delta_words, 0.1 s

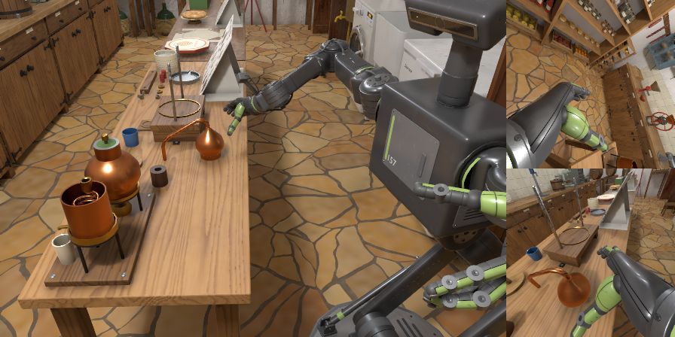R -92 584 1161, -66 74 -8, -11 0 99, 96, tips 15 -36 107, 21 130 108, 4 130 108, -13 129 106, -31 120 89. L 190 302 325, -96 20 21, 10 -42 90, 96, tips 15 12 123, 21 -106 124, 4 -106 125, -13 -107 122, -28 -104 102. Base. Camera 699, 0 55 84, 100 1 0

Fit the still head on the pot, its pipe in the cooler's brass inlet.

R left 2 down 2t500509507i501488509m500490509r500491508l503491508 L right 0 tipaway 0 B500500500
